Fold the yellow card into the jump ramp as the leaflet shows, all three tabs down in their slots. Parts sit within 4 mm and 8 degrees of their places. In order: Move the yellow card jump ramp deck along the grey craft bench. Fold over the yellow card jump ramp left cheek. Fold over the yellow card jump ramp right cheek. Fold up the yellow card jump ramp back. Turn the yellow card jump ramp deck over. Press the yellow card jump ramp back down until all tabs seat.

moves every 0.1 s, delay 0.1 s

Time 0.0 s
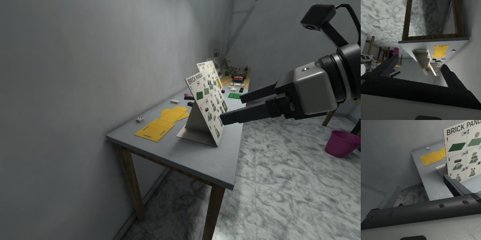C529 R528528314434554553561497579110e611553286 L445530275547565560430487570110e370539214 E489528

hold
B500500496
B500500487
B501500474
R501500500 B502500461
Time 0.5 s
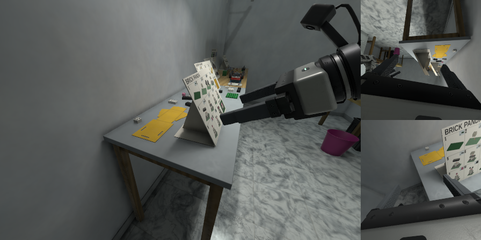C529 R528528314434554553561497579110e610553287 L445530275547565560430487570110e370539213 E489528

B502500450
L501500501 B502500441
B502500433
R501500500 B503500427
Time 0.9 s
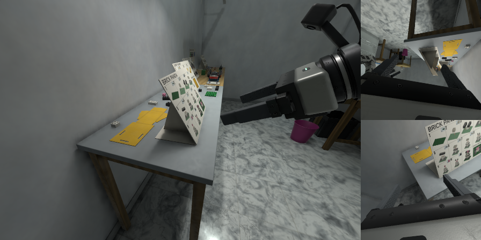C529 R528528314434554553561497579110e609553289 L445530275547565560430487570110e371539210 E489528

B503500423
B503500423
B503499425
B502499429
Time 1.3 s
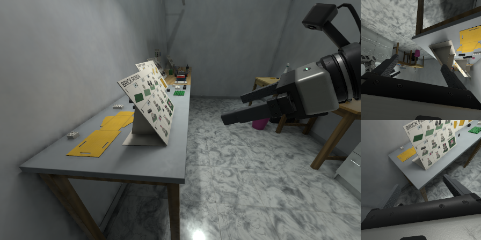C529 R528528314434554553561497579110e609553289 L445530275547565560430487570110e371539210 E489528

B502500434
B502500442
R499500500 B502500453
B501500465
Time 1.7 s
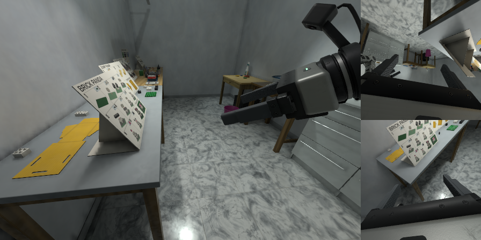C529 R528528314434554553561497579110e610553287 L445530275547565560430487570110e371539211 E489528

B501500477
R499500500 L499500499 B501500489
B508500498
R499500500 B520500501
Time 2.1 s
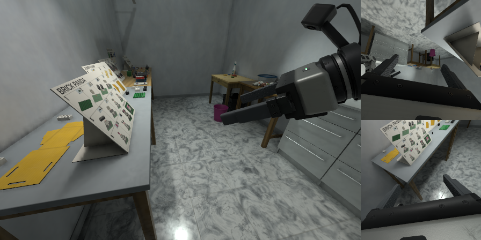C529 R528528314434554553561497579110e611553286 L445529275547565560430487570110e370539214 E489528

B530500501
B528500500
B515500500
hold
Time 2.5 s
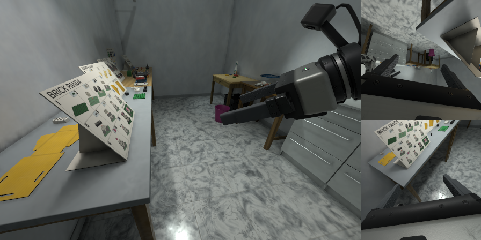C529 R528528314434554553561497579110e611553285 L445530275547565560430487570110e371539213 E489528

hold
hold
hold
hold
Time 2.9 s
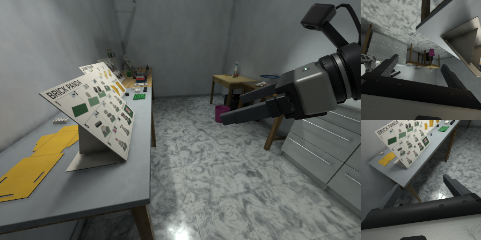C529 R528528314434554553561497579110e611553286 L445530275547565560430487570110e370539214 E489528

E502500
E518503
E547507
E582512
E611516
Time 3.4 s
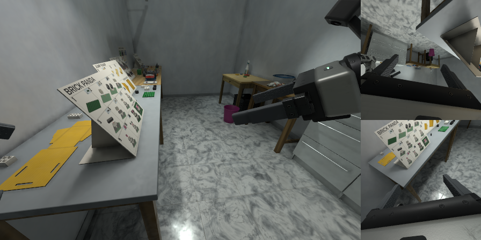C530 R537527310440554560569497572110e616553274 L450529281553565554437487577110e370539228 E495529

E628518
E628519
E612516
E581512
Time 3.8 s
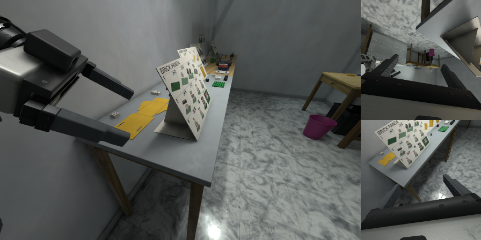C534 R573526281478554581596497528110e624551210 L483528299573565521484487598110e387537293 E525534

hold
hold
hold
hold
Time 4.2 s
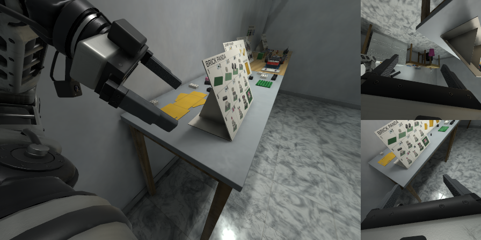C536 R583525265496554584600497507110e617550184 L499527301576565505505487599110e403537316 E538536

hold
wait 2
L495504514498497502500
L490508530497493503500
L487512544495490505500
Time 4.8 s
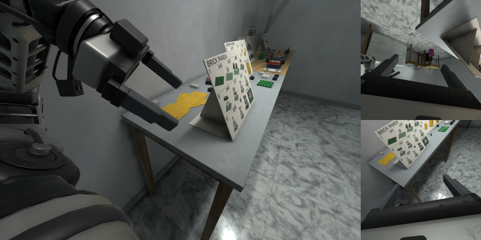C536 R583525264496554584600497507110e617550184 L498527303575566505504488599110e405539318 E538536

L486514553495488506500
L486516557495486506500
L486518558495485506500
L488520558495485506500
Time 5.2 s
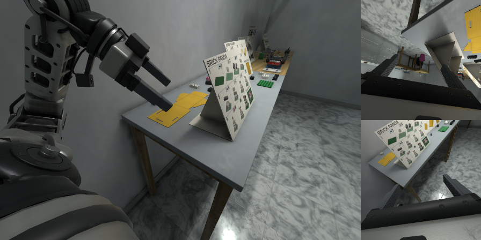C536 R583525264496554584600497507110e617550184 L493533324569571512488495599110e410550320 E538536

L491521558496485506500
L494522558497485506500
L496523558497485505500
L499523556497485505500
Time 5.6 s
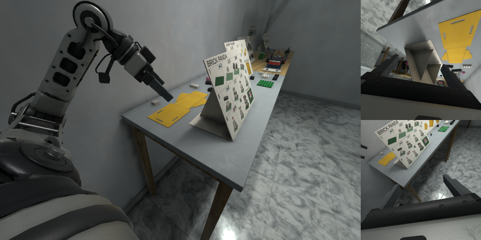C536 R583525264496554584600497507110e617550184 L489541348560578520468500595110e408550319 E538536

L501524555497485504500
L505526554498485504500
L509529553498485504500
L513530552499484504500
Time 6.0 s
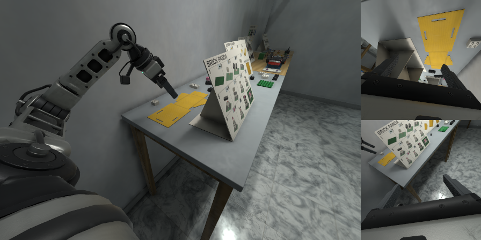C536 R583525264496554584600497507110e617550184 L489552372550583527449503586110e413548323 E538536

L516531550499484503500
L520532548499484503500
L522532544500484503500
L521527536501486503500
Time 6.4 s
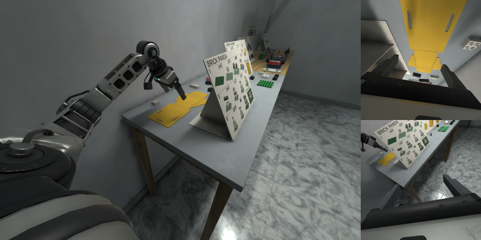C536 R583525264496554584600497507110e617550184 L496565393538586534431502572110e429554331 E538536

L517521526501490502500
L510511515501494501500
L504504506
hold
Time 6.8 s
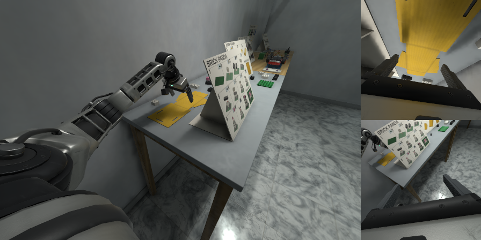C536 R583525264496554584600497507110e617550184 L502574404530587539421500561110e441556334 E538536

hold
L502512505
L504523509500499500500
L505526510
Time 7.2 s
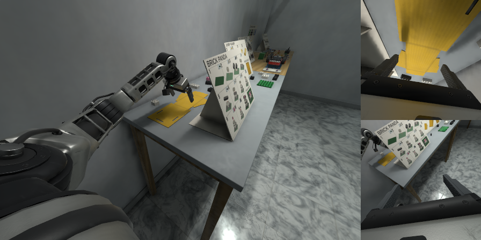C536 R583525264496554584600497507110e617550184 L503576405530587540420500560110e442557334 E538536

L505519508
L504514504
L502509501
L500504500
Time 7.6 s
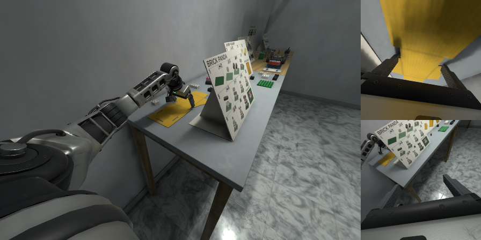C536 R583525264496554584600497507110e617550184 L505585409530587540420500560110e445559334 E538536

L500504500500500500486
hold
hold
hold
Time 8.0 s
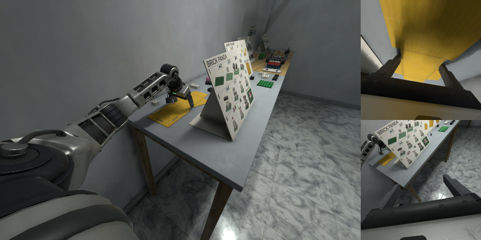C536 R583525264496554584600497507110e617550184 L505585409530586541420500560099e444560334 E538536

hold
L500504500499500500496
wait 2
L500498500500500500500
L500492500
L498484498500498500500
L496479494500496500500
L491482487500491500500e491500498
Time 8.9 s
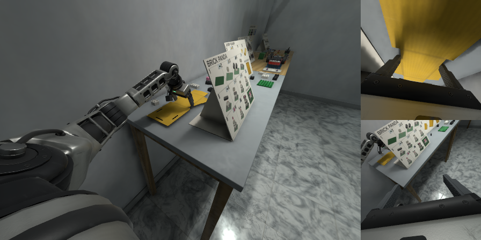C536 R583525264496554584600497507110e617550184 L505582408530586541419500559099e444558334 E538536

L487487479500486500500
L485493473500482500500
L485496469500479500500
L486499465500476500500
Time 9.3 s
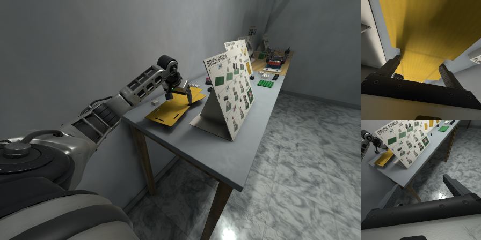C536 R583525264496554584600497507110e617550184 L500576400522586546409500542099e438559333 E538536

L487500463499474500500
L490501462499472500500e496498499
L493502461499471501500e498490503
L495502460500471501500e503486506
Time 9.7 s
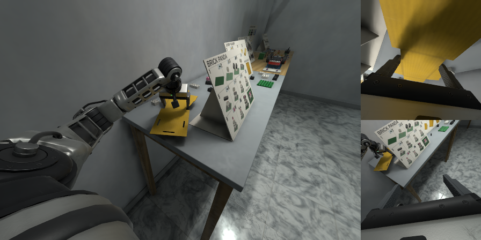C536 R583525264496554584600497507110e617550184 L495576385504586551400501506099e433560331 E538536

L498502460500472500500e506486507
L501503463499474500500e508475510
L503505466499476500500e507463511
L502506470499479501500e509461510
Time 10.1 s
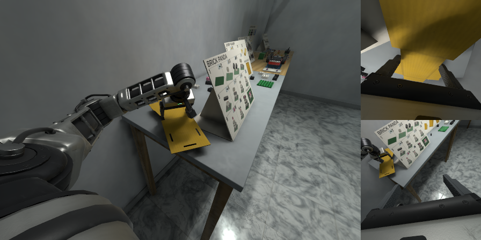C536 R583525264496554584600497507110e617550184 L494577368484586548406501467099e435553334 E538536

L502508473499481500500e510471507
L502510480499486500500e511485504
Re500500501 L502510487500491500500e508493503
L501507493500495500500e505495502
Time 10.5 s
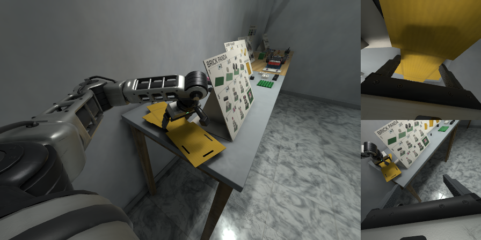C536 R583526264496554584600497507110e617551183 L495581357471586542418500442099e439541337 E538536

L501503497e503495501
hold
hold
hold
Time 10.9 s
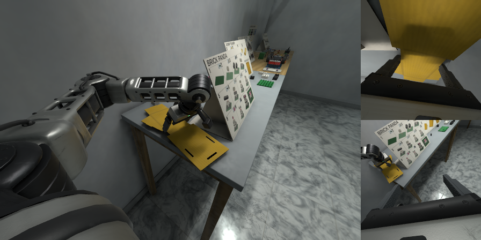C536 R583525264496554584600497507110e617550184 L495581355469586540421500439099e441538337 E538536

hold
L500504500
L499507500e500498500
L499507500e500495500
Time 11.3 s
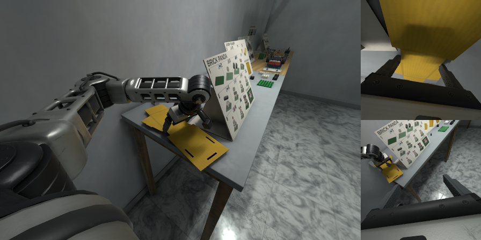C536 R583525264496554584600497507110e617550184 L495582355469586540421500439099e440539337 E538536

L500505500500500500514e500495500
L500503500500500500506e500498500
L500500500
L500493500e500495500
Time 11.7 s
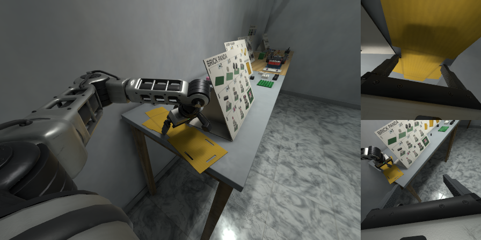C536 R583525264496554584600497507110e617550184 L495585355469586540421500439105e440537337 E538536

R499500501e500499499 L500486500499503501500e499485500
R492504507500498500500e501501510 L496483501491518506500e492472497
R484509515499496500500 L492484502483534510500e484472494
R475513522498493500500 L488485504480542512500e478482492
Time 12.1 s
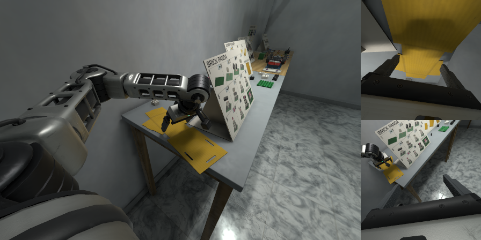C536 R582525265496554584600497507110e617551185 L495581355470586540418498443105e439531337 E538536

R470516527498492500500 L487488505481544511504
R468519529499491500500 L486490506481546510500
R468519528499491500500 L485492507482547510500
R469520527498492500500 L484494508484547509500
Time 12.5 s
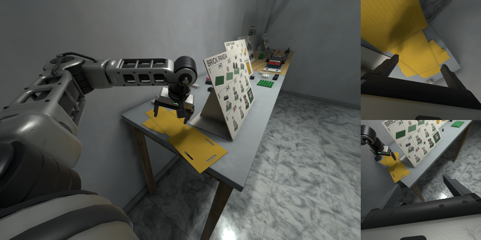C536 R570532276486556582598497519110e618552200 L489574357478593530405473513109e430526333 E538536

R469520528498492500500 L484496509485547507500
R469521528499491500500 L483498510485548506500
R470522527499491500500 L483498510486548505500
R471524527499491501500 L484500509487549504500
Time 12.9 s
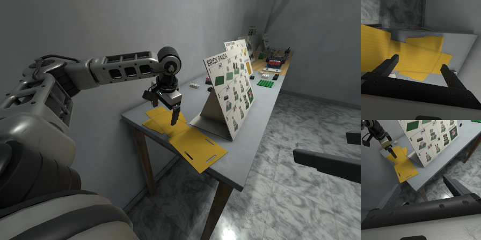C536 R558540287477558578595497530110e614557215 L483572360485596523434473570109e422528330 E538536

R471524526500491501500 L484501510489549503500e487501492
R471525525500492500500 L484502510490549502500e488499492
R472527525499492500500 L485502510490550500500
R473529524499491501500 L484503510491550499500
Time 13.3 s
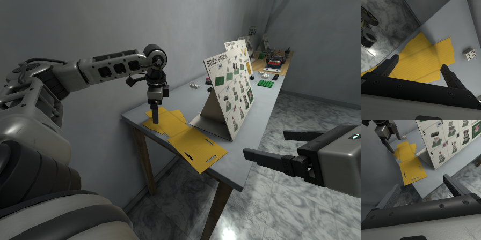C536 R543551300466559573590498543110e608563225 L476573365493599512508488599109e416529326 E538536

R475531523500491501500 L485504510493549498500
R477533521500492501500 L488504508495541498500
R479534519500492501500 L491502506496531498500
R484530514500493501500 L495501503498517499500
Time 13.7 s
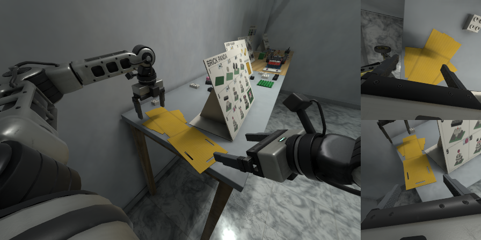C536 R532564310456559568584499555110e601571231 L469574369501600504569497572109e413530324 E538536

R490523509500495501500
R495513504500497500500 L500500500
hold
L500500500500500500500
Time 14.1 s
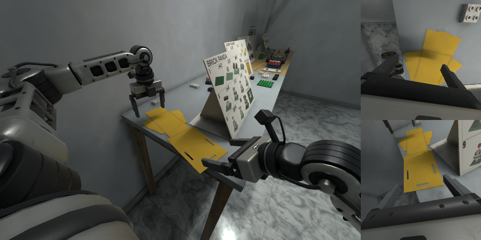C536 R527574314451559564579500561110e597575231 L468575370502600502579497561109e412531324 E538536

R501500500
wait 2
R496511502 L500516500
R493521504500501500500 L501530499500501500500
R493522505 L500530499
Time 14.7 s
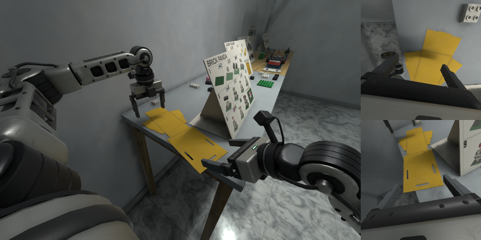C536 R527576314451559564579500561110e597576231 L468577370502600502579497561109e412531324 E538536

R496516504 L500519499
R498512502 L499513499500500501500
R500509500 L499511500499500501496
R501505500 L500509500
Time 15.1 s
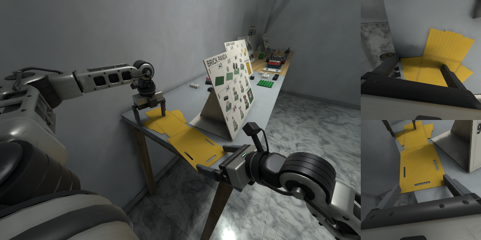C536 R525584316451559564579500561110e594580230 L468586370502600502580497561108e411533323 E538536

L500509501498500502496
hold
L501509501
hold
L501509501498500503496
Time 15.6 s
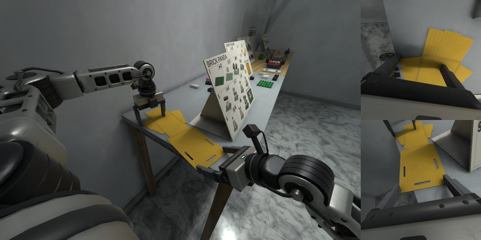C536 R525584316451558565579500561110e594580230 L469586371502600502580497560104e412533324 E538536

L501506501495500507500
L501502501491500511500
L501501501490500512500
L501502501491499511500
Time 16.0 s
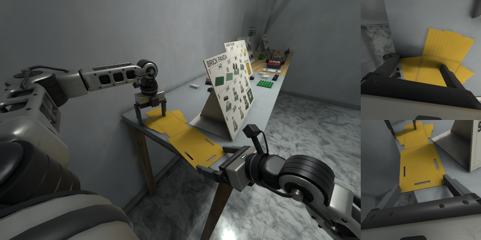C536 R525584316451558565579500561110e594580230 L469585371496600498580505560104e415532327 E538536

L501502501492499510506
L501504501494499508500e517496509
L499509500500499500506e497498498
L497514499506500493514
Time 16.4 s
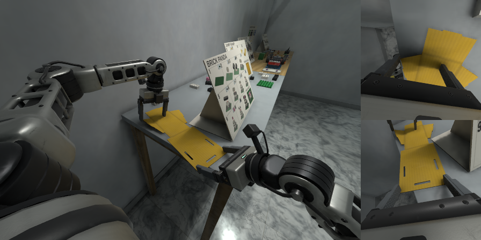C536 R525584316451558565579500561110e594580230 L469583371485598489578519559101e423530331 E538536

L497516498508499489500
L498516499507499490500
L499513499503500495500
L499510500500500500496
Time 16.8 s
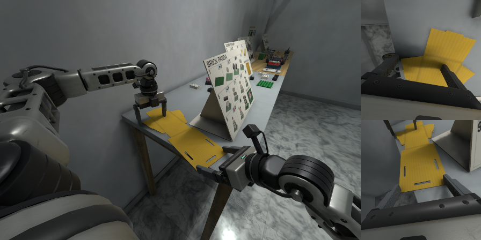C536 R525584316451558565579500561110e594581230 L469586371501600501580499560109e413532325 E538536

hold
L500509500498500502496
hold
L499509500498500502496
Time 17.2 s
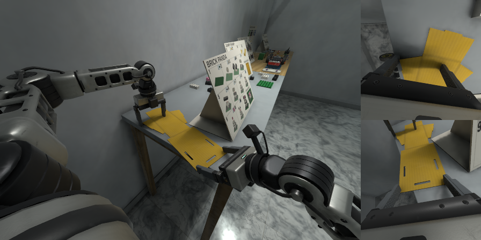C536 R525584316451558565579500561110e594581230 L469586371502600502580497560103e412533324 E538536

L499508500497500503500
L499506500495500505496
L500504500493500509500
L500502501491500511500
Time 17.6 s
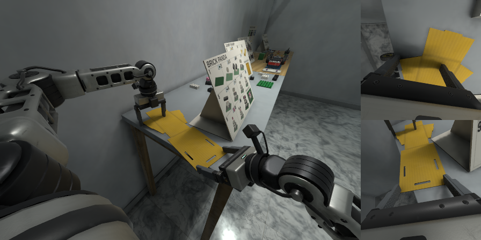C536 R525584316451558565579500561110e594581230 L469586371501600500580499560102e413532325 E538536

L501502501491500511496
L501502501492500511500
L501502502493500510496
L501503502493500509506
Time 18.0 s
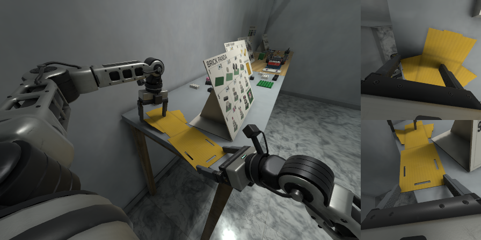C536 R525584316451558565579500561110e594581230 L470584371488599491579516559099e421531330 E538536

L501503502494500508506
L501503502495500508506
L501504502495500508506
L501505501494499507506
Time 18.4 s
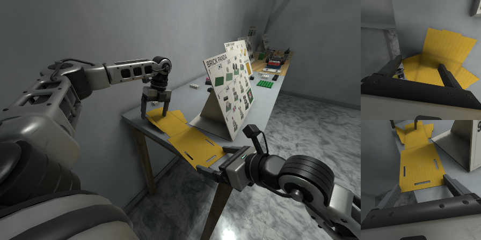C536 R525584316451558565579500561110e594580230 L470582372478596483577528558093e429530334 E538536

L501505501494499507506
L500505501495500507506
L500505501495500507506e518498506
L500505501495500507506e518496505
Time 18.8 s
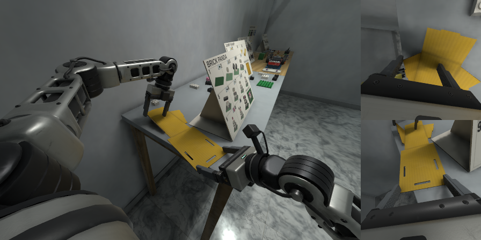C536 R525584316451558565579500561110e594580229 L471581372470593477574538556087e435529336 E538536

L500505500495500507506e515497503
L500505500495500506506e515497503
L499505500496500504506
L498506499497500503506
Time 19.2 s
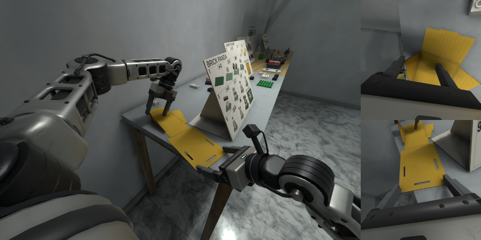C536 R525584316451558565579500561110e594580229 L472581373464589473571546554079e441527337 E538536

L497506499498500502506
L497506499498500502506
L497506498499500502506
L496505498499500502506
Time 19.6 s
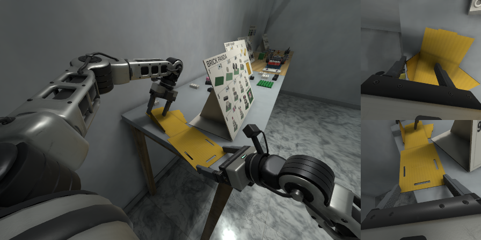C536 R525584316451558565579500561110e594580229 L473581373463588472570547553072e443526338 E538536

L497505499498500501506
L497505499498500501506
L497505499499500501506
L497503499499500502540
